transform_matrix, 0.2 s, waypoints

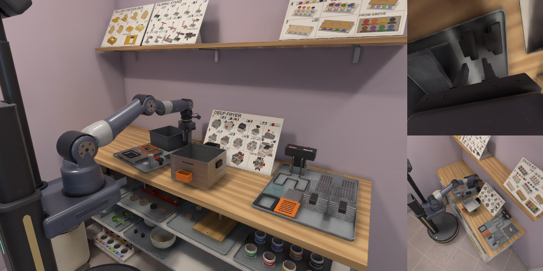R 744 25 70, 0 -1 -100, -14 -99 1, 34. Base. Camera -357 -882 563, 78 55 -31, 58 -82 0
matrix: 0.990 -0.138 -0.001 0.744 -0.138 -0.990 -0.008 0.025 0.001 0.008 -1.000 0.070; gripper: 0.034
base: 0.000 0.000 0.000

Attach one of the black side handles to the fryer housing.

matrix: 0.990 -0.138 0.000 0.743 -0.138 -0.990 -0.008 0.025 0.001 0.008 -1.000 0.047
base: 0.000 0.000 -0.001
